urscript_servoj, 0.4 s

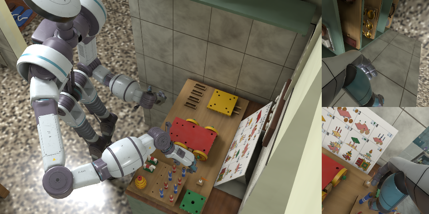R joints 75 60 -77 112 42 -69 67, 681 -282 1002, 0 0 -100, 99 -14 0, 36, tips 21 29 153, 34 85 155, 9 86 154. L joints -4 2 -17 106 132 99 156, 332 276 711, -44 83 -34, -71 -9 70, 56, tips 22 -19 153, 30 -96 155, 6 -96 154. Torso joints 557. Base. Camera 834 -949 2585, -19 50 -84, 95 31 -3
servoj([1.3008, 1.0488, -1.3501, 1.9579, 0.7253, -1.1994, 1.1667]) # right
rq_move(178) # right
set_thumb([0.021, 0.029, 0.153]) # right
set_index([0.034, 0.085, 0.155]) # right
set_middle([0.009, 0.086, 0.154]) # right
servoj([-0.0712, 0.0421, -0.2918, 1.8582, 2.3117, 1.7362, 2.7287]) # left
rq_move(134) # left
set_thumb([0.022, -0.019, 0.153]) # left
set_index([0.030, -0.096, 0.155]) # left
set_middle([0.006, -0.096, 0.154]) # left
set_torso([0.557])
set_base([0.000, 0.000, 0.0000])

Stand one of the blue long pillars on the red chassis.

servoj([1.2999, 1.0474, -1.3508, 1.9578, 0.7234, -1.2015, 1.1686]) # right
rq_move(198) # right
set_thumb([0.021, 0.035, 0.153]) # right
set_index([0.034, 0.080, 0.155]) # right
set_middle([0.009, 0.081, 0.154]) # right
set_thumb([0.022, -0.020, 0.153]) # left
set_base([0.000, 0.000, -0.0003])
